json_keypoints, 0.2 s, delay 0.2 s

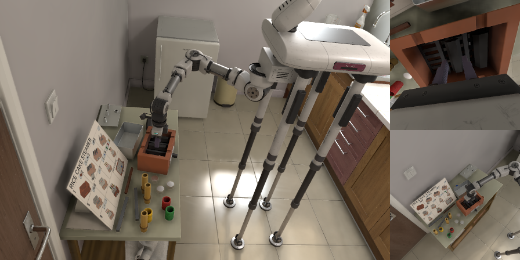R 712 123 104, 0 -2 -100, -17 -99 2, 33. Base. Camera 712 1255 1113, -12 -77 -62, -99 6 12
{"arm": {"points": [712.1, 125.5, 224.2, 716.8, 149.6, 103.8, 707.7, 97.0, 104.7]}, "base": [0.0, 0.0, 0.000]}

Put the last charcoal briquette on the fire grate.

{"arm": {"points": [709.4, 73.7, 278.4, 721.7, 107.4, 160.1, 701.7, 51.6, 157.0]}}
